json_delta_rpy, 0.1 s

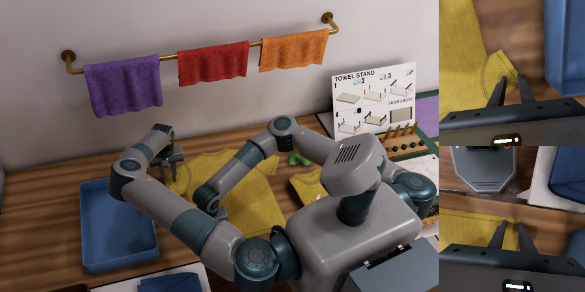R 390 230 815, 0 0 -100, 17 99 0, 32. L 712 261 815, 0 0 -100, 17 98 0, 31. Base. Camera -296 503 2099, 62 -29 -73, -42 -91 0

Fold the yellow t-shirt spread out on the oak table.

{"right": {"position": {"x": -0.4, "y": -2.6, "z": 0.0}, "grip": 0.23}, "left": {"position": {"x": -0.3, "y": -2.3, "z": 0.0}, "grip": 0.23}}
